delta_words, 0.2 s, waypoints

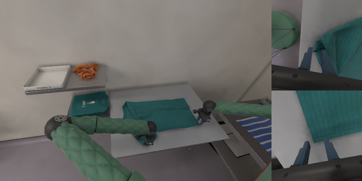R 568 921 619, 0 100 0, -15 0 99, 35. L 103 920 431, 0 100 0, -11 0 99, 23. Base. Camera 966, 1 67 74, 100 -2 0

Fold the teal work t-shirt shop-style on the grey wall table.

R right 1 down 19 L down 19 tipaway 0 B500500500
